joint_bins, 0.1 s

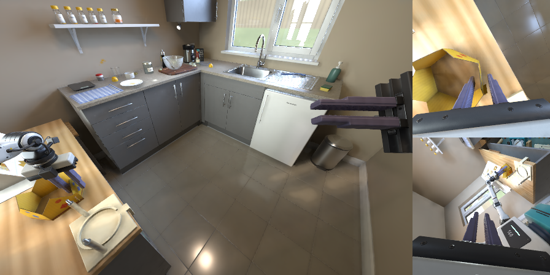R joints 117 84 -112 109 2 66 52, 380 -182 467, 0 100 -1, -74 -1 -67, 16. L joints 63 74 -77 69 -92 75 -155, 432 581 50, 0 0 -100, 50 -87 0, 35. Torso joints 387. Base. Camera 155 6 586, 77 5 -64, 7 -100 0

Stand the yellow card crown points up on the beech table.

128 128 128 128 128 128 128 32 130 129 129 130 128 131 129 71 128 128 128 128
